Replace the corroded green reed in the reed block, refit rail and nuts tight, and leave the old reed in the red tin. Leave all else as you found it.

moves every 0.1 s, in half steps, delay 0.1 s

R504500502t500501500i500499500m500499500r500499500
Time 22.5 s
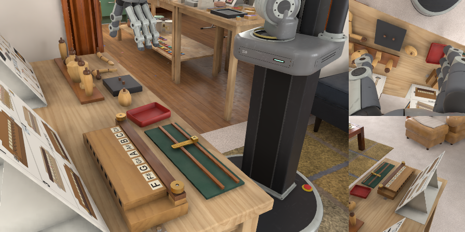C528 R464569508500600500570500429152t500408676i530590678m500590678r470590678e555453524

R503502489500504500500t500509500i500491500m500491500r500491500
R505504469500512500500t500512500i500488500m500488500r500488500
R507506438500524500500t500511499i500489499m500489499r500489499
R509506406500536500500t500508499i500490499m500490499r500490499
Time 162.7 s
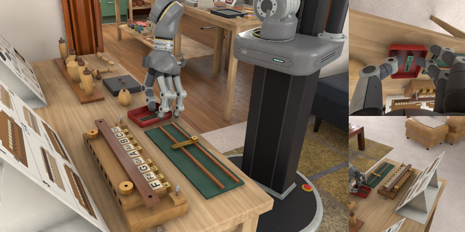C528 R486614472489596475565488425027t500480675i530560678m500531676r470561678e515509582

Rt500501500m500491502
Rm500492500
Rt500500501m500498500
Rm500501499
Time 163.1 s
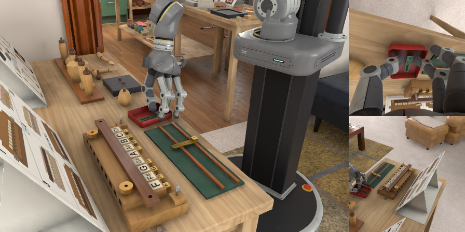C528 R486614471489596476565488425017t500482675i530560678m500523679r470561678e515509582

Rm500503499
R501498502t500499501
R503484501
R504466500
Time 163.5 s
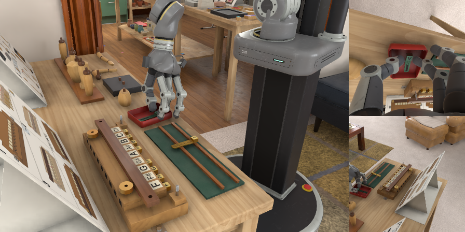C528 R486613472489596476565488425019t500482676i530560678m500524678r470561678e515509582

R504446500
R505434497
R517442478500502500500e480482463
R532458455501506502500e461486439
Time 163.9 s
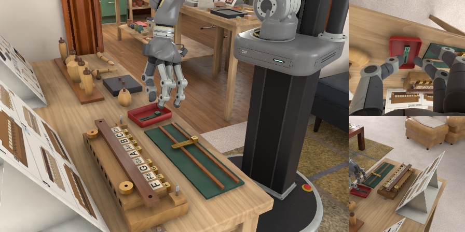C528 R487602471489596476565488425020t500481676i530560678m500525678r470561678e519503583

R551478425503508501500e441482402
R567494399504510502500e431482369
R576502386504512502500e431488350
R577504384504514502500e442494348
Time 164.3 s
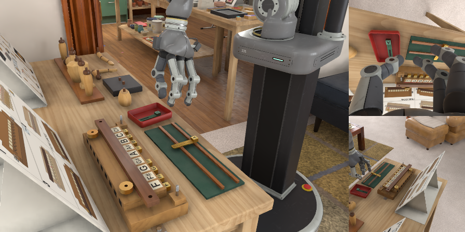C528 R496596457486597478560490420020t500481676i530560678m500525678r470561678e512497567

R572510391504512502500e455502352
R565518407502510503500e466512366
R544528445
R520536486497502499500
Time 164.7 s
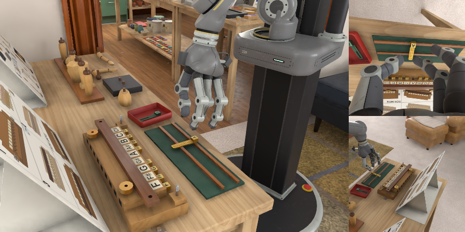C528 R512599432482597483552495415020t500481676i530560678m500525678r470561678e504495537

R505528504
R504516500
hold
hold
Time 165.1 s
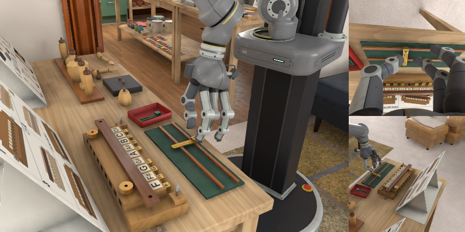C528 R514605430482597483551494414020t500481676i530560678m500525678r470561678e502497532

hold
hold
R501510502t500486498i500530497m500515496r500529497
R501518502t500482491i500564479m500510482r500564479
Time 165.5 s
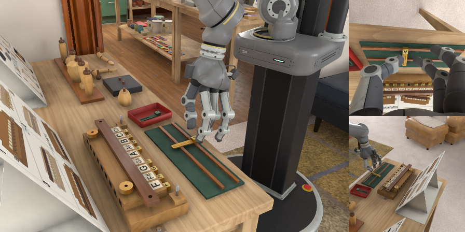C528 R514605430482597482551494414020t500481676i530560678m500525678r470561678e502497532

R501524502501502502500t500485484
R504526502t500491484m500499488
R503522501t500499489m500492497
R501520502m500494500
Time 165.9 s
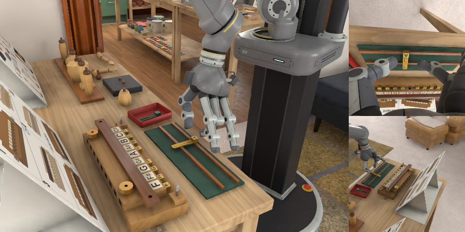C528 R514610430482597483551494414043t500466663i530622659m500533661r470622659e501499530

R501516502t500502499i500501499m500495500e484532481
R503514501t500505502m500496500e484530481
R504514502t500504501m500500499
R503512501t500507498i500498502m500492496r500498502
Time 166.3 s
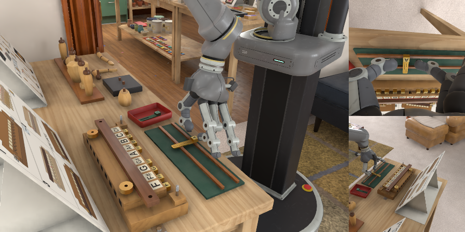C528 R513613430482597483551494414033t500469657i530624657m500526660r470624657e499502529

R503506501t500502500i500501500m500498500r500501500
Rt500504498i500498501m500492497r500498501
Rt500512495i500496503m500481491r500495504
Rt500501500i500501499m500498500r500500499
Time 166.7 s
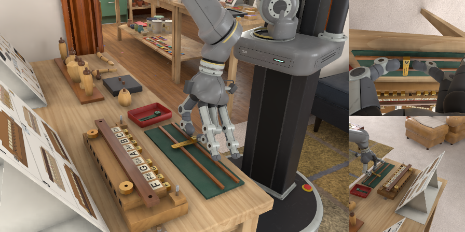C528 R514615430482597483551494414024t500474657i530624658m500521658r470624658e499503528

R503502501t500500502m500503504r500505495
Rt500501503m500502506
Rm500499503
Rt500506500m500496501
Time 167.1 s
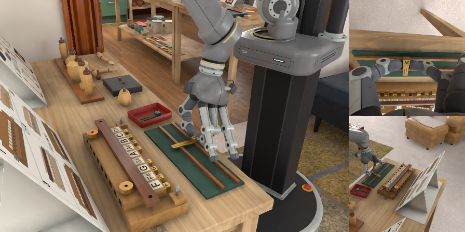C528 R514615430482597483551494414015t500477657i530621660m500516659r470618662e499503528

Rt500506500m500495500
Rt500505500m500495500
Rt500499500m500499499
Rt500502498i500501499m500494496r500504496
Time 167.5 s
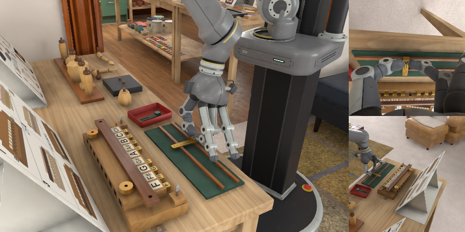C528 R514615430482597483551494414007t500482658i530622659m500513661r470619662e499503528

Rt500505496i500497502m500489493r500501500
Rt500508495i500493506m500487492r500496503
Ri500492506r500494505
Rt500509495i500494504m500486492r500492506
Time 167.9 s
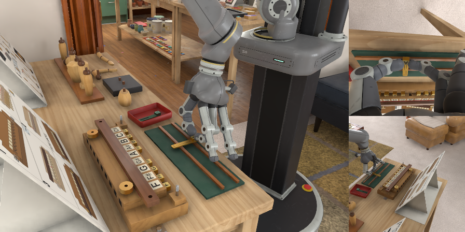C528 R514615430482597483551494414007t500482658i530616664m500512660r470618663e499503528

Ri500495503r500492505
Ri500493504r500494504
Ri500492505r500494503
Ri500507495r500505496
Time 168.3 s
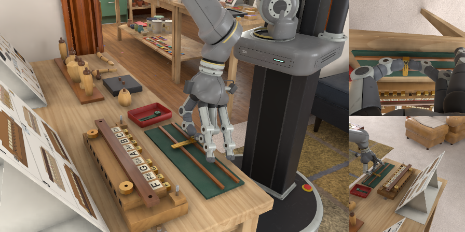C528 R514615430482597483551494414007t500482658i530609669m500512660r470608670e499503528

Ri500508495r500508495
Ri500508495
Ri500508494r500508494
Rr500503497
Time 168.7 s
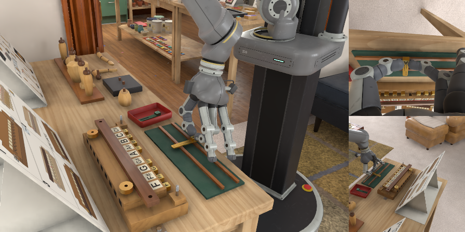C528 R514615430482597483551494414007t500482658i530614666m500512660r470615665e499503528

Rr500503498
Ri500505495
hold
hold
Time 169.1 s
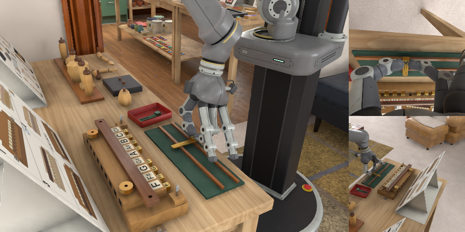C528 R514615430482597483551494414007t500482658i530620661m500512660r470615665e499503528

hold
R503484501
R502466499
R493456488
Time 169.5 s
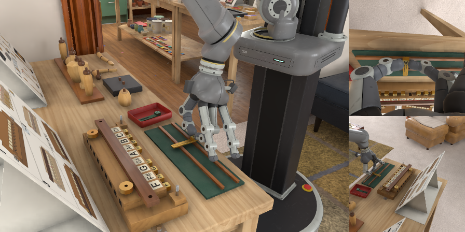C528 R514614430482597483551494414007t500482658i530623658m500512660r470617664e499502529

R479458473500502500500
R461474451500504500500e489520455
R451494438e482536436
R459506448500502500500e483538438
